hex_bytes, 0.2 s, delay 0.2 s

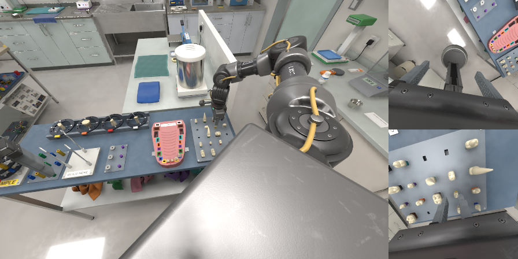R 122 634 561, 0 100 0, -15 0 99, 25. L -310 253 63, 0 100 0, 69 0 73, 110. Base. Head -47 52. Camera 717, 0 78 62, 100 0 0

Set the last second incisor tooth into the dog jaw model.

7F780188F800800800C66800800800800800800000800800800800800
